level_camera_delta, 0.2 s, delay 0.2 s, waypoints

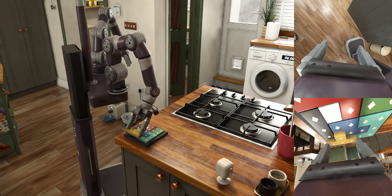R -85 704 1146, -43 77 -47, 73 -1 -69, 82. L -165 614 2030, 34 93 -12, -2 -12 -99, 94. Base. Camera 754, -1 42 91, 100 3 0

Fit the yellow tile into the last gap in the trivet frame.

R500506500500500500490 L500500500 B501500500
